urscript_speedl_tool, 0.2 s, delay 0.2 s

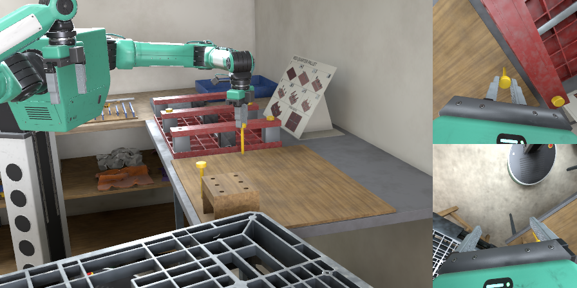R -370 240 1244, 0 100 0, 29 0 96, 110. L 67 456 1710, 0 100 0, 52 0 85, 26. Base. Camera 576, -1 29 96, 100 4 0

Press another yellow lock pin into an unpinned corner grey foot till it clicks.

speedl(in_tool([0.000, 0.000, 0.000, 0.00, 0.00, 0.00]), a=5) # right
rq_move(0) # right
speedl(in_tool([0.001, -0.005, -0.080, 0.00, 0.00, 0.00]), a=5) # left
rq_move(254) # left
set_base([0.000, 0.000, 0.00])
